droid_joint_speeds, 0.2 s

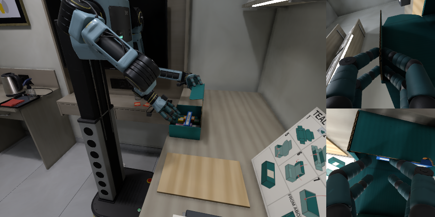R joints 58 12 -128 106 -3 -92 26, 363 -29 940, 79 0 -62, -12 98 -15, 27, tips 18 -22 131, 19 22 131, -19 21 131, -19 -21 131. L joints -3 7 8 82 106 -78 -114, 456 118 1060, 37 -92 10, 24 -1 -97, 0, tips 19 7 130, 19 -7 131, -19 -5 130, -19 8 131. Torso joints 903. Base. Camera 486 -788 1389, -21 86 -46, 97 23 -2

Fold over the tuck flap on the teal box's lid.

[0.00, 0.00, 0.00, 0.01, 0.00, 0.00, 0.00, 0.94, 0.000, 0.008, -0.002, 0.000, -0.013, -0.006, 0.000, -0.009, -0.004, 0.000, 0.011, -0.004, -0.03, 0.04, -0.03, 0.12, -0.08, 0.09, 0.32, 0.99, 0.000, 0.042, 0.011, 0.000, -0.063, 0.026, 0.000, -0.059, 0.024, 0.000, 0.066, 0.026, 0.000, 0.000, 0.000, 0.00]
